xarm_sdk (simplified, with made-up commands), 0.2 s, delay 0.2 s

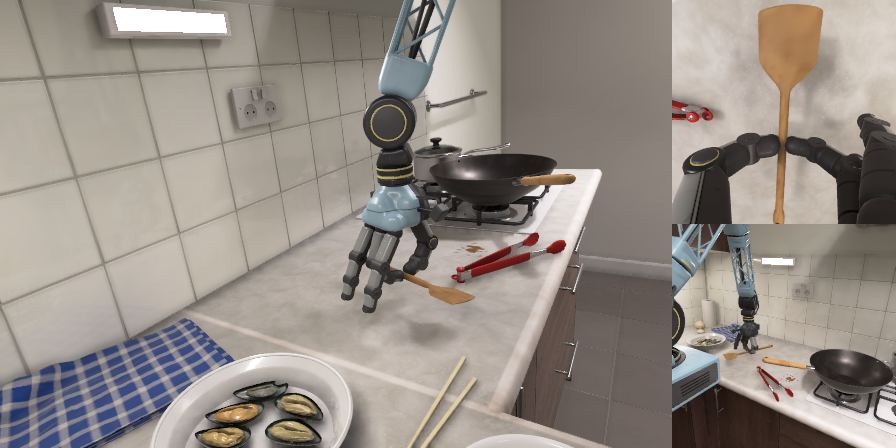R 608 114 49, 0 0 -100, 41 91 0, 4, tips 0 -16 157, 30 103 173, 0 11 160, -30 103 173. Camera 310 746 390, 53 -79 -31, -84 -52 -12
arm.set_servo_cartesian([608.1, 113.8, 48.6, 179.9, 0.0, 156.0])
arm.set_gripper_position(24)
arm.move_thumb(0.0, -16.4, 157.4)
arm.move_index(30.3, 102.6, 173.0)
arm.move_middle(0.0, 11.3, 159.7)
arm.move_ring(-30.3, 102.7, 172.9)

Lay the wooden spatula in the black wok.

arm.set_servo_cartesian([608.0, 112.6, 53.3, 180.0, -0.1, 156.0])
arm.set_gripper_position(0)
arm.move_thumb(0.0, -12.1, 155.4)
arm.move_index(30.3, 98.6, 175.0)
arm.move_middle(0.0, 4.9, 156.5)
arm.move_ring(-30.3, 97.1, 175.2)
